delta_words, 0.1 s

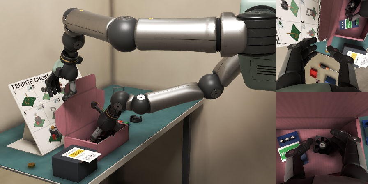R -167 662 1605, -44 79 43, 49 -20 85, 52, tips 0 -35 145, 23 31 146, 0 35 146, -23 39 147. L -287 443 1480, -29 91 29, 82 40 -41, 28, tips 0 23 145, 23 -22 147, 0 -22 147, -23 -22 147. Base. Camera 1530, 0 28 96, 100 0 0

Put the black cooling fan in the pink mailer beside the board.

R right 1 up 5 tipaway 0 open 7t500497500i500504500m500503501r500499500 L right 0 close 1t500500499i500500500m500500500r500500500 B500500500
